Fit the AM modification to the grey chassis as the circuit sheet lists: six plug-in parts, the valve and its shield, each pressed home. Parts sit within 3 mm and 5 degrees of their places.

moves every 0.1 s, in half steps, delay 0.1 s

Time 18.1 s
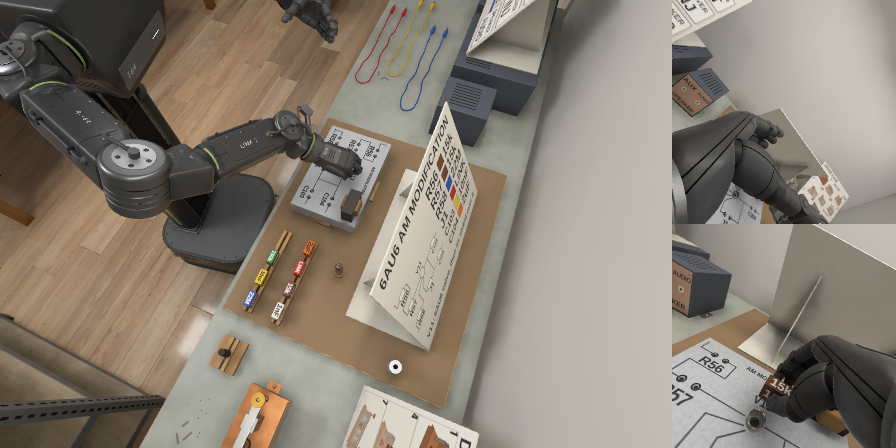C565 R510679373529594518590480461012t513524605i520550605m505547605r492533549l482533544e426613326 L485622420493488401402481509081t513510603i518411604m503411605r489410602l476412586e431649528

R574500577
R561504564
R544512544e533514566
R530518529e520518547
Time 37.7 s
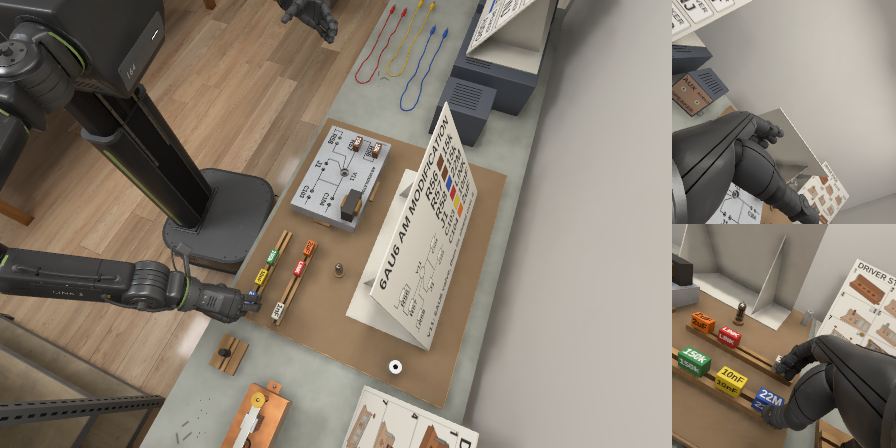C565 R449686293525594523591486460038t513514604i520565606m505565605r492534555l482533550e351614298 L485623420493488401402481509081t513510603i518411604m503411605r489410602l476412586e431649528

hold
R500510503t500503500i499496500m500497500
R502522504t500505500i499494500m500495500
R502528504i500494500m500495500
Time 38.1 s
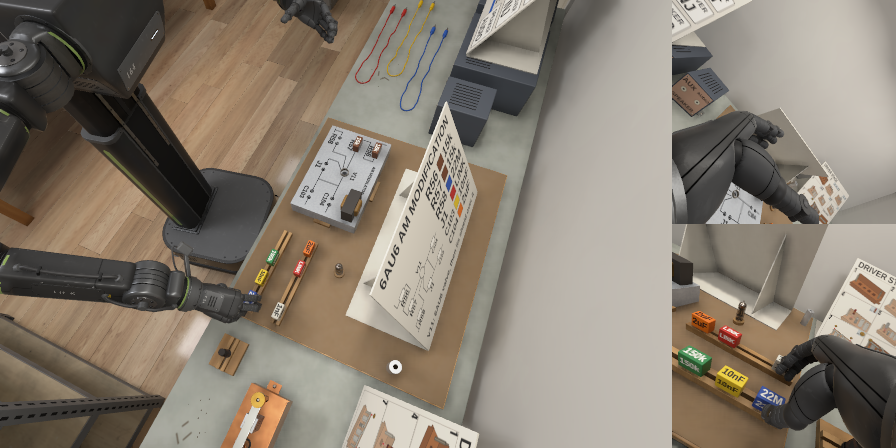C565 R449688293525594523591486460033t513516604i520561606m505562605r492534555l482533550e352614298 L485623420493488401402481509081t513510603i518411604m503411605r489410602l476412586e431649528

R500528503t500504500i500494500m500495500
R499522502t500504500i500494500m500495500
R497516503i500494500m500495500
R497510503t499504500i500494499m500495500
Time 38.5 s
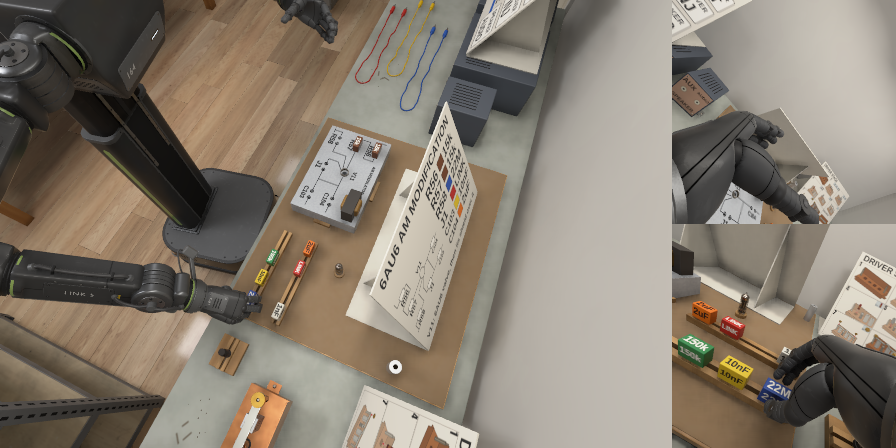C565 R449693294525594523591486460022t513521604i520554606m505556605r492534555l482533550e354614297 L485623420493488401402481509081t513510603i518411604m503411605r489410602l476412586e431649528

Rt499504500i500494499m500495500
Rt500504500i500494500m500495500
Rt500504500i500497500m500495500
Rt500499500i500501500m500495500
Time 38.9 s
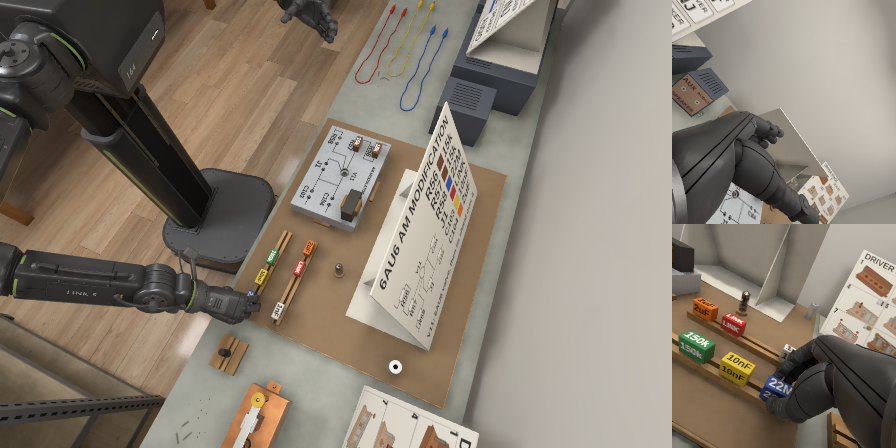C565 R449693294525594523591486460014t513524605i520550606m505551605r492534555l482533550e355615297 L485623420493488401402481509081t513510603i518411604m503411605r489410602l476412586e431649528

Rt500501500i499497499m500499500
Rt501506499i499495499m500498499
R499496502t501512497i499492498m500497498r500500498l500500498
R499480502t501514496m500495497l501500498
